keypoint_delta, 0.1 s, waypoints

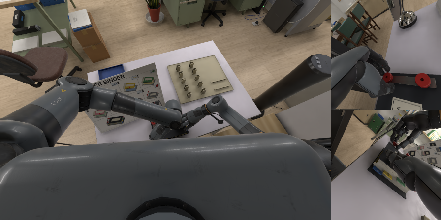R 138 775 227, -24 97 -4, -92 -24 -31, 28, tips 58 103 74, 33 143 97, 6 153 101, -22 145 97. L -44 715 141, 0 100 0, 60 0 80, 30, tips 17 -24 124, 26 -70 125, 6 -70 125, -13 -40 66. Base. Head -4 68. Camera 1500, 0 93 38, 100 0 0

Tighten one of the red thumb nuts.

R496508497504497498531509509t500500500i499498503m499477519r500500500 L499500501466500505533500495t500500500i500499500m500501499r500500499 B500500500 E499500
